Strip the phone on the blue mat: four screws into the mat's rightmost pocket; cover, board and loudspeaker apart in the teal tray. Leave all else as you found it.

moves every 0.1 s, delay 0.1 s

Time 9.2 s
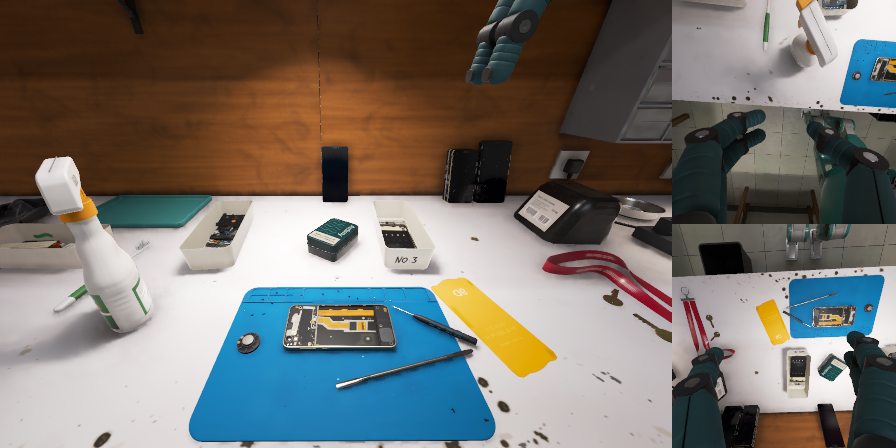C528 R542494303499600500400499500126t500425646i512574647m488574647e609458275 L410497294500600500600500501043t500533645i512473646m488473646e364447236 E499529

Li500501500m500501500
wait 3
Lt500498500i500501500m500501500
R500501500 Lt500495499i500503499m500503499
R500502502500499500500 Lt500499500i500498500m500498500
R501505503500497500500 Lt500498501i500497501m500497501
R501508505500496499500 Li500496501m500496501
R501510506501495499500 Lt500499500
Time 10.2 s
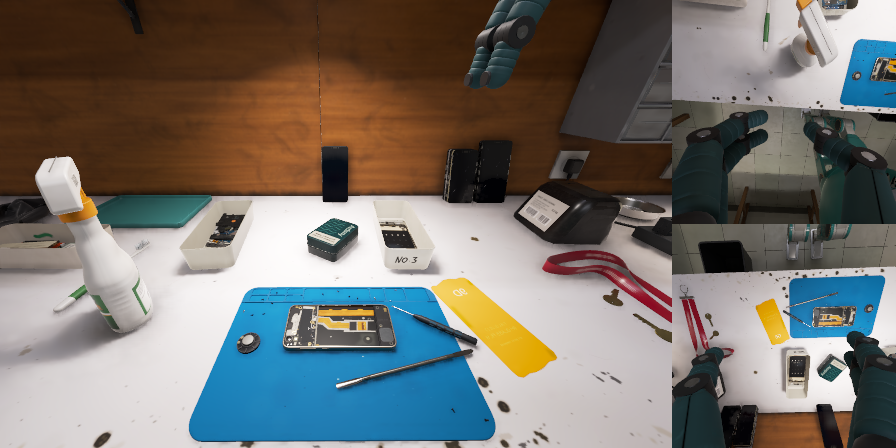C528 R542495304499600500400499497126t500425646i512574647m488574647e609459275 L410497294500600500600500501038t500530645i512474646m488474646e364447235 E499529

R502512507501494499500
R503515509501493499500e502503499
R503518510501491499500e502504499
R504521511501490499500e501507499
R505524511501489498500e501509499
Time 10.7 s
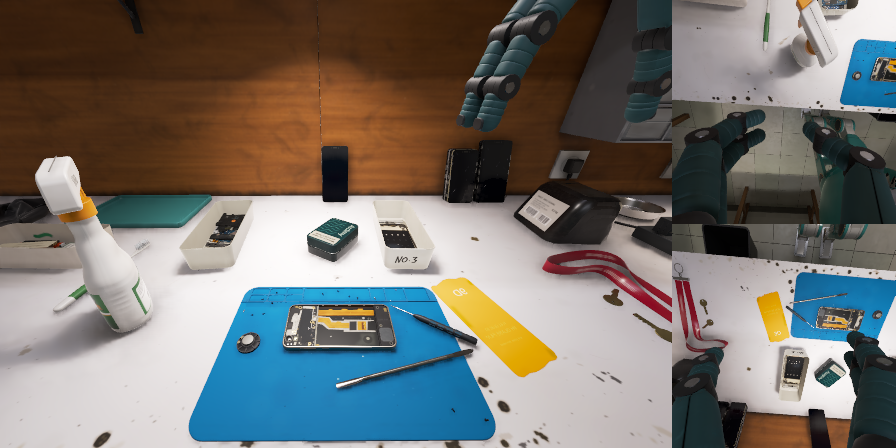C528 R543503308501600502401501485126t500425646i512574647m488574647e609461275 L410497294500600500600500501039t500529645i512472647m488472647e364447236 E499529

R506526512502487497500e501509500
R508529512501485497500e501510500
R509531512501484496500e501511499
R510533512502482496500e501511498
R512537511501481495500
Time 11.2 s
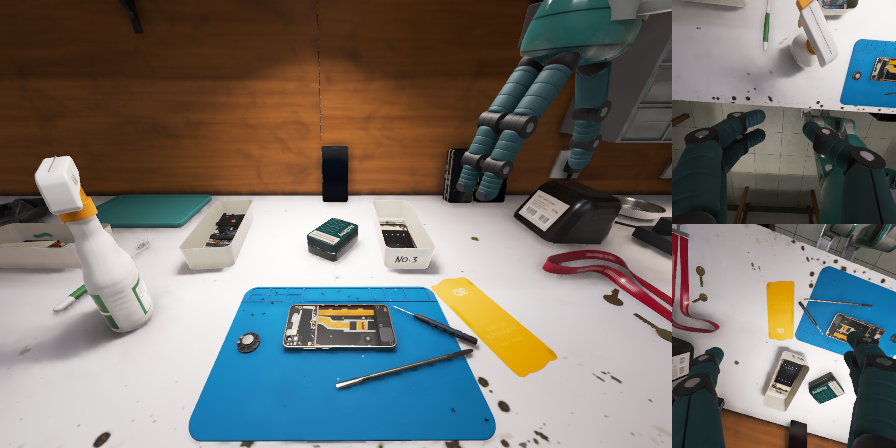C528 R547517315506600505408507460126t500425646i512574647m488574647e609467275 L410497294500600500600500501039t500529645i512472647m488472647e364446235 E499529

R514539511501479494500
R515540510501477493500
R518543509500476492500
R519544507499474492500
R520545504499472491500
